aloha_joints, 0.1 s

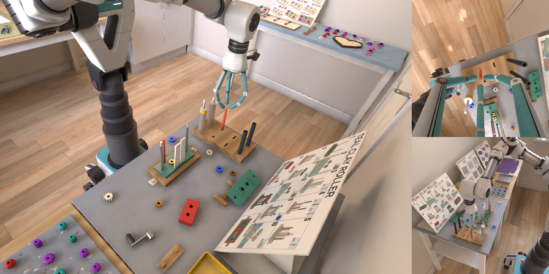R joints 121 0 -110 100 115 -67 140, 489 159 145, 0 1 -100, 65 -76 0, 19, tips 0 -16 200, 14 8 200, -14 8 200. Torso joints 307. Base. Camera 835 -450 637, -41 60 -69, 76 64 10
[2.116, 0.008, -1.926, 1.754, 2.007, -1.172, 2.438, 0.11, 0.000, -0.016, 0.200, 0.014, 0.008, 0.200, -0.014, 0.008, 0.200, 0.307, 0.000, 0.000, 0.000]

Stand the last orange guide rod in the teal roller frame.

[2.092, 0.002, -1.949, 1.760, 1.978, -1.146, 2.450, 0.12, 0.000, -0.017, 0.200, 0.014, 0.008, 0.200, -0.014, 0.008, 0.200, 0.307, 0.000, 0.000, 0.000]
